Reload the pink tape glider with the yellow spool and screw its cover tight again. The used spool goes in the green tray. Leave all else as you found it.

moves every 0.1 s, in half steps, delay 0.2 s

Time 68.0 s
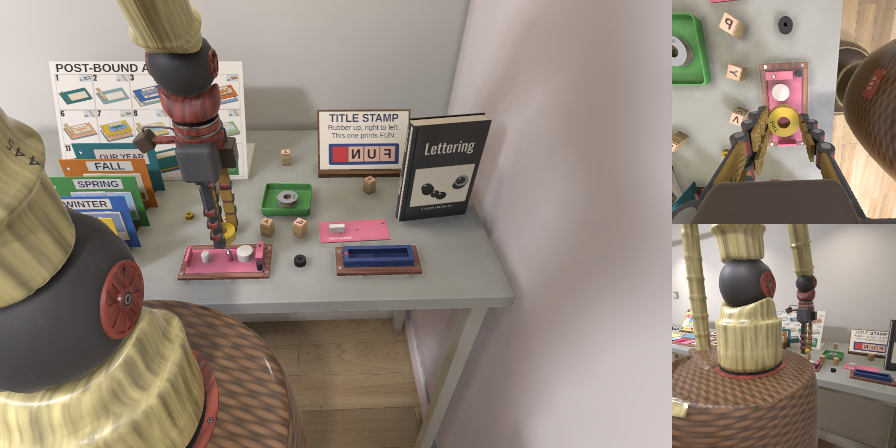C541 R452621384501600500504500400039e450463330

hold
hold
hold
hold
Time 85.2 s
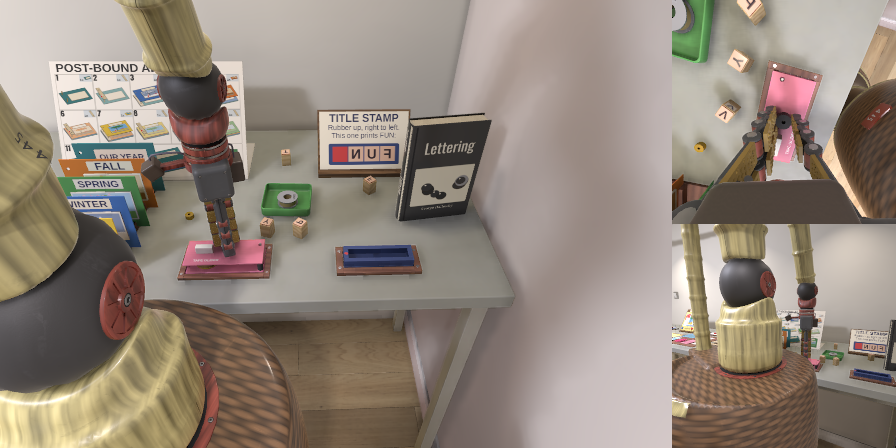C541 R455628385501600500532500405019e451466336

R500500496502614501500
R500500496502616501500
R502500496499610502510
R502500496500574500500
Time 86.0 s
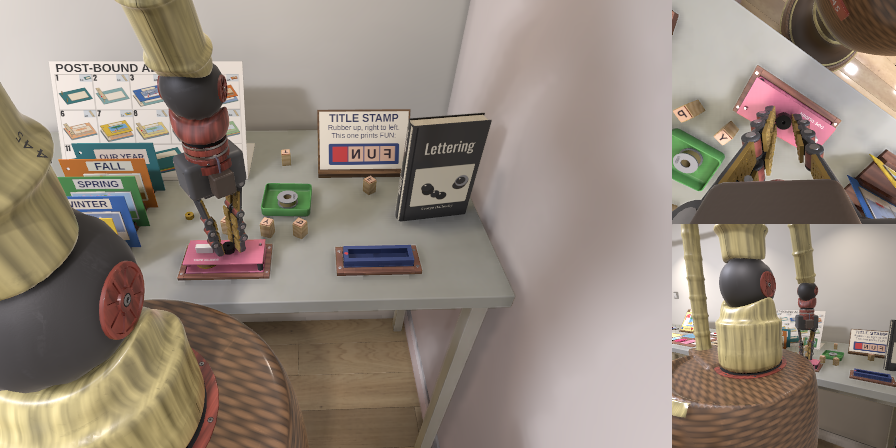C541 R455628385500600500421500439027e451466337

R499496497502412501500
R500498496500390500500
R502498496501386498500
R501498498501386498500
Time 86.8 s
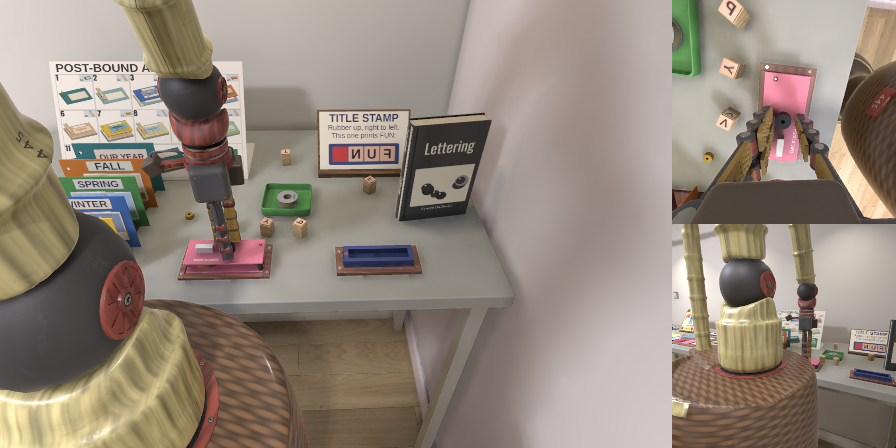C541 R455628385500600500530500405029e451466336

R501496498500506500500
R501496498500546500500
R501496498500586500500
R501496498500610500500
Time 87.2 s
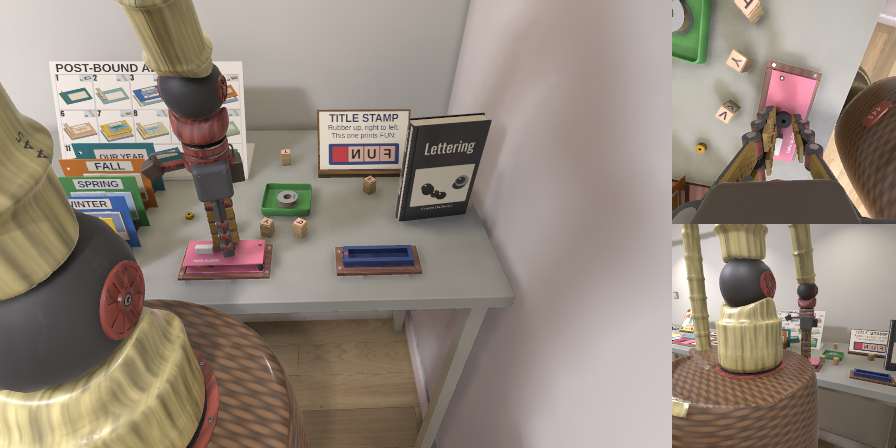C541 R454628385500600500529500404020e451466336

R501496498502614501500
R502496496502616501500
R502496496500608500510
R501498498499574502509
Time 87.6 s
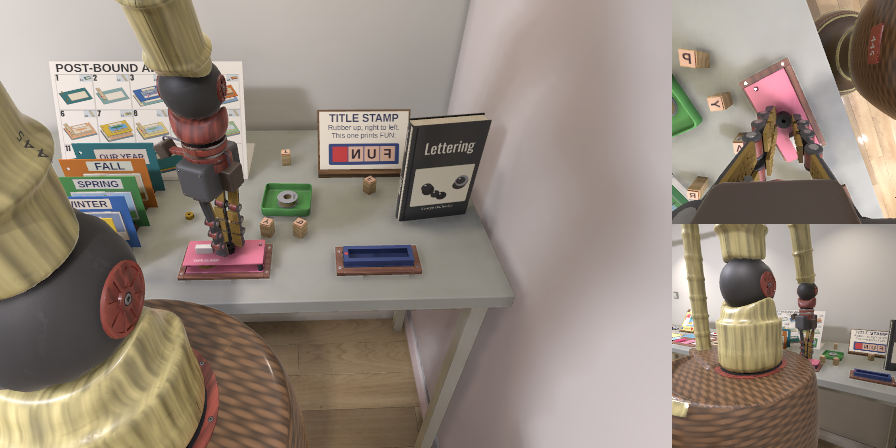C541 R454628385500600500455500411020e451466336

R501498498500534500500
hold
R502496496500494500500
R502496496500454500500
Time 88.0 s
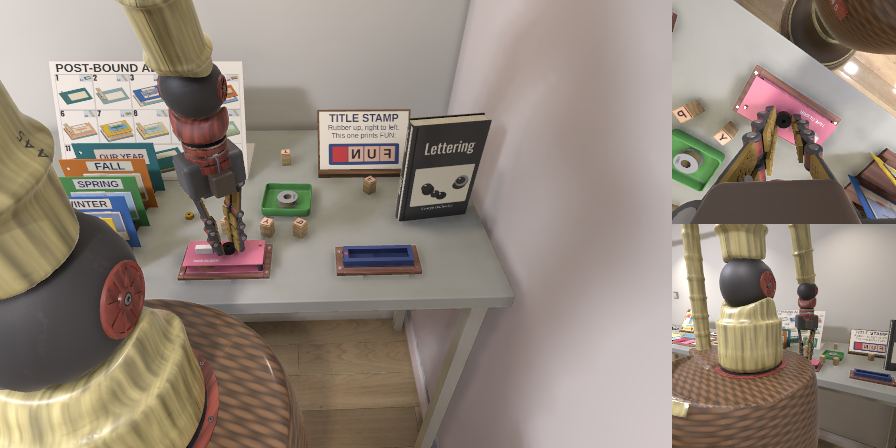C541 R454628385500600500421500439020e451466336

R502496496500412500500
R501496498500390500500
R501496498500386500500
R501498498500386500500
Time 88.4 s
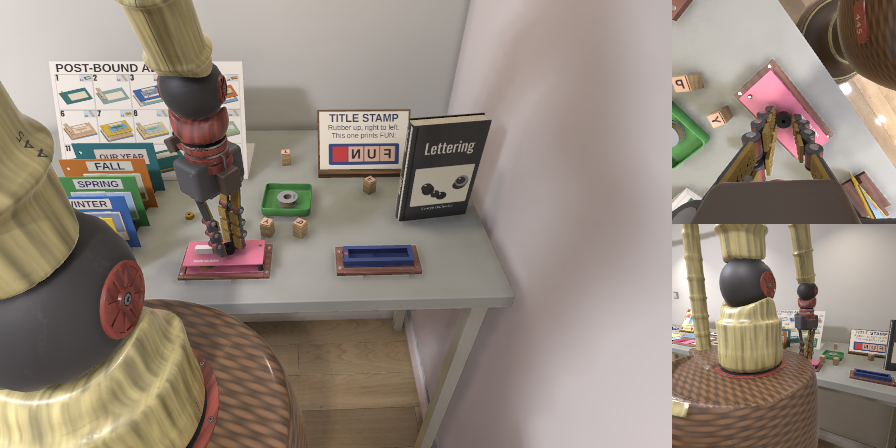C541 R454628385500600500451500413023e451466336

R502498496500392500486
R501498498500426500500
R501498498502466501500
R501498498502490501500
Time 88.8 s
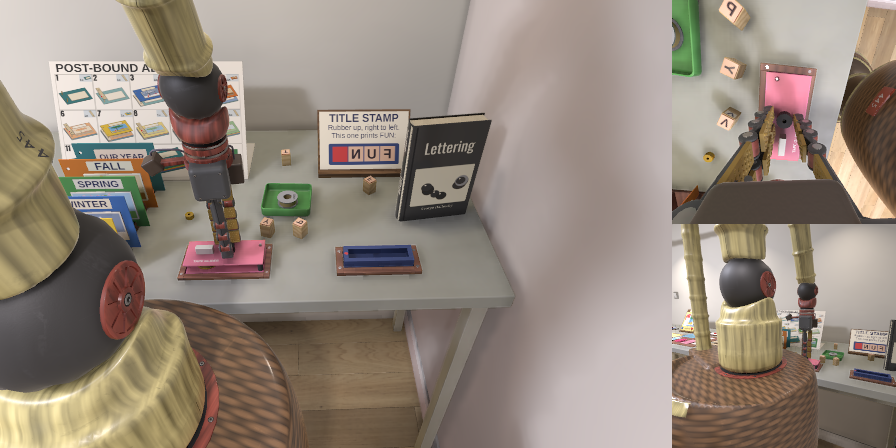C541 R454628385500600500530500405021e451466336

R502496496500506500500
R502498496500546500500
R501498498500588500500
R501498498500610500500
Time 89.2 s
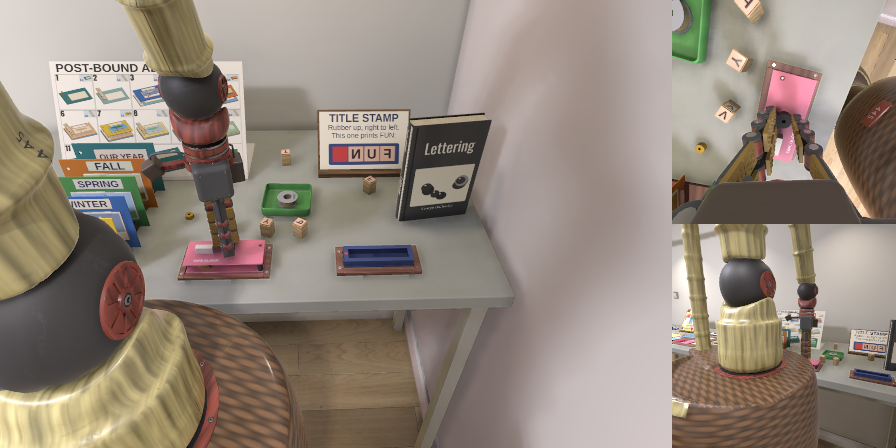C541 R454628385500600500522500402020e451466336

R501498498500614500500
R502498496500614500500
R502498496500608500510
R502498496502574501509
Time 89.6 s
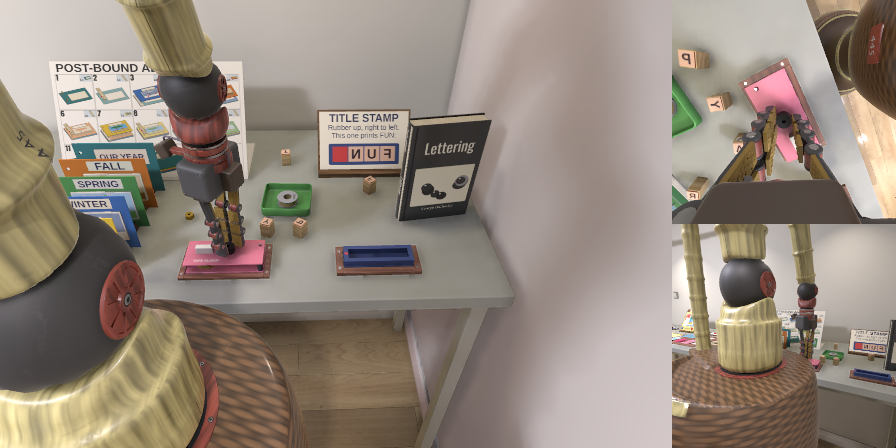C541 R454628385500600500446500416020e451466337

R501498498502534501500
R501498498500510500500
R501496498500494500500
R501496498500454500500
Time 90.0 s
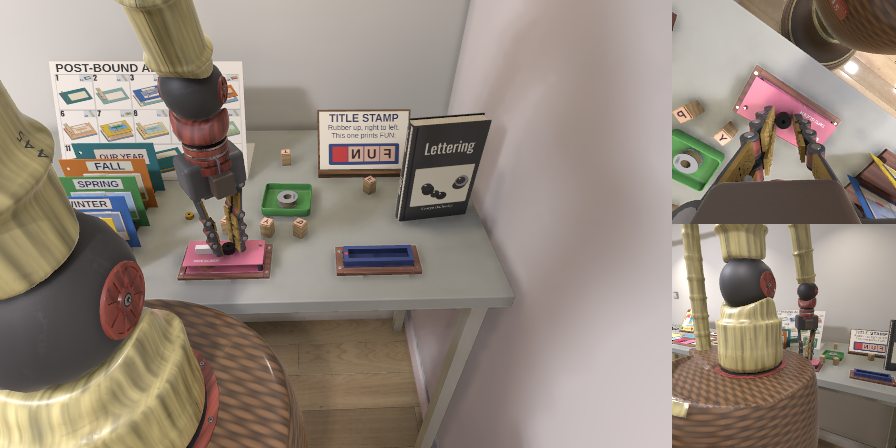C541 R454628385500600500420500440029e451466337

R502496496500412500500
R501496498500390500500
R501498498501386498500
R501498498501386498500
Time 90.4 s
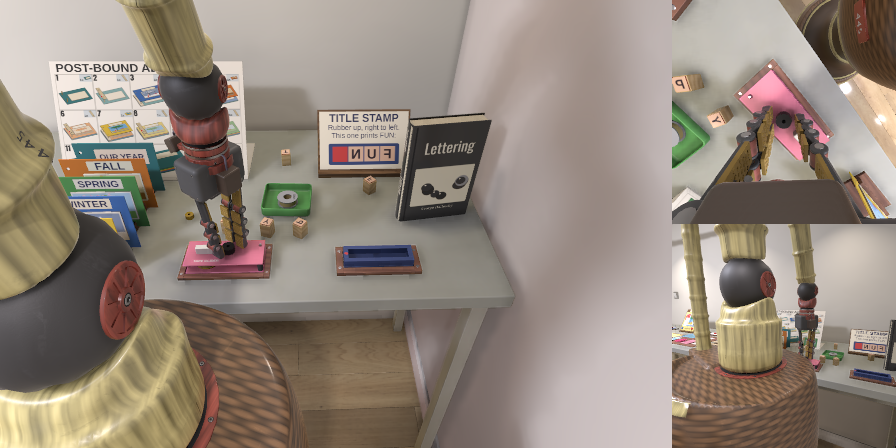C541 R454628385500600500451500413029e451466336

R502498496500392500486
R501496498500426500500
R501496498500466500500
hold
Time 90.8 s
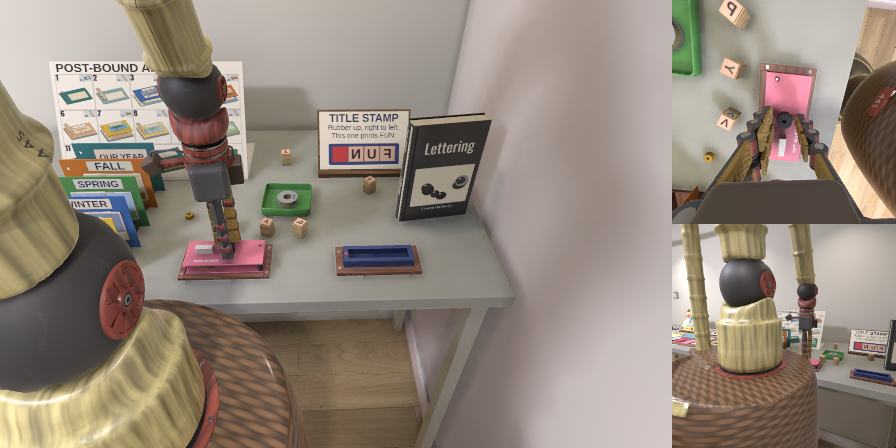C541 R454628385500600500526500404029e451466336

R502498496500506500500
R502498496500546500500
R502498496500588500500
R501498498502610501500
